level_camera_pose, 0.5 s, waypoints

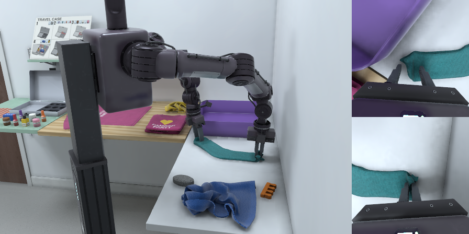R 330 630 1257, -6 100 2, 98 6 -20, 7. L 88 621 1459, 16 99 -1, 37 -7 -93, 48. Base. Camera 645, -1 33 94, 100 4 0
R582657564494600502598506480007 L522655615516599499537493407048 B500500500

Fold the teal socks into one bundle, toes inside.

R582659564493600501598507480007 L523656614507600495537493407048
